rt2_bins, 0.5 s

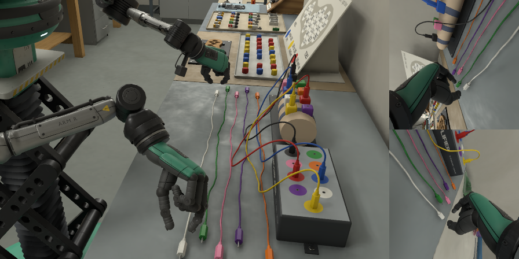R 471 -341 55, 1 -58 -82, 100 0 1, 12, tips 15 28 124, 15 65 125, 6 43 74, -10 40 66, -21 39 60. L 474 299 54, 0 57 -82, -100 -1 0, 11, tips 15 -28 124, 15 -66 125, 6 -43 74, -10 -40 66, -22 -39 59. Base. Camera 555 -814 508, -12 86 -49, 99 14 1

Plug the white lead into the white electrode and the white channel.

0 128 129 102 128 128 130 225 128 128 128 128 128 128 128 128 128 128 128 128 128 128 128 129 128 103 128 128 122 226 128 128 128 128 128 128 128 128 128 128 128 128 128 128 128 128 128 128
